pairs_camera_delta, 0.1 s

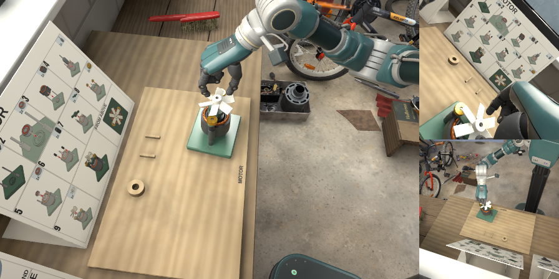R 20 -110 731, -2 56 83, -99 10 -9, 21, tips 15 21 125, 15 72 125, 6 43 74, -10 40 66, -22 39 60. Camera 721, 3 -56 -83

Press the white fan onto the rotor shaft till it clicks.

position x=+11 y=-19 z=-23 rotation rx=-2.2 ry=+1.5 rz=+2.6 thumb thumb_x=+0 thumb_y=+0 thumb_z=+0 index index_x=+0 index_y=+0 index_z=+0 middle middle_x=+0 middle_y=+0 middle_z=+0 ring ring_x=+0 ring_y=+0 ring_z=+0 little little_x=+0 little_y=+0 little_z=+0
